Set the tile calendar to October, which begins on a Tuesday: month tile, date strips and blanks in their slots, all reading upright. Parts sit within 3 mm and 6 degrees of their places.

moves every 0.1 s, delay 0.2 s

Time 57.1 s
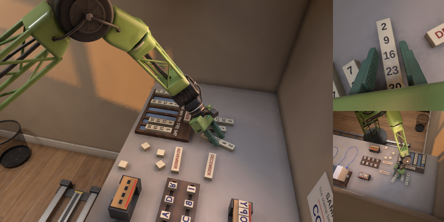C540 R549672409559570460444500417039e445541396

hold
hold
hold
hold
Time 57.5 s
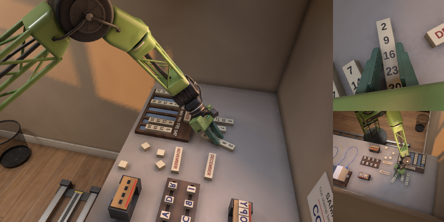C540 R549672409559570460444500417026e445541396

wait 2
R500490500
R499481501
R494476504500499500500
R489480510500498500500
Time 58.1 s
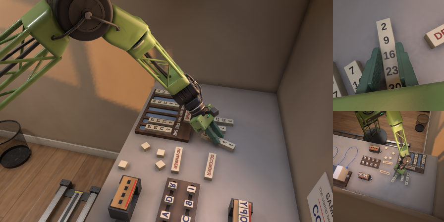C540 R549669409559570460444500417025e445540396

R478483519500496500500
R469486527500494500500
R464491532500494500500
R462496533500494500500
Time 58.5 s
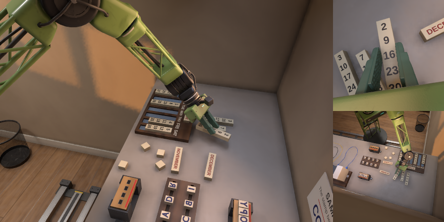C540 R542661415561570463448500415025e439532396

R461500533500493500500
R462500533500493500500
R462500534500493501500
R462500534500493501500
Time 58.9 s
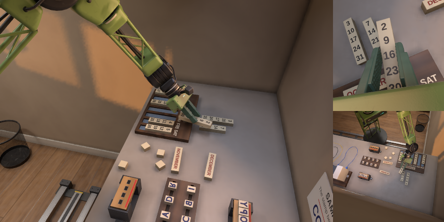C540 R526659430564570469456500410025e428526404

R462502533500493500500
R462504533500493500500
R462506533500493500500
R465507530500493500500
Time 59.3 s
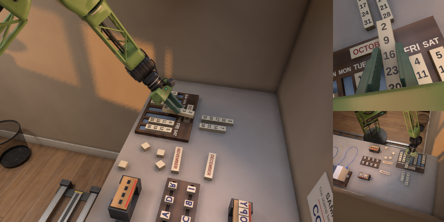C540 R510660444567570476466500406025e418523412

R474509523500495500500
R484509514500497501500
R493509506
R498507502
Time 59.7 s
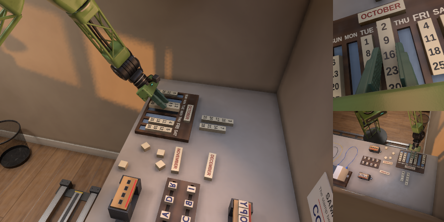C540 R497663456569570481474500403025e410522420

R501505500
hold
hold
hold
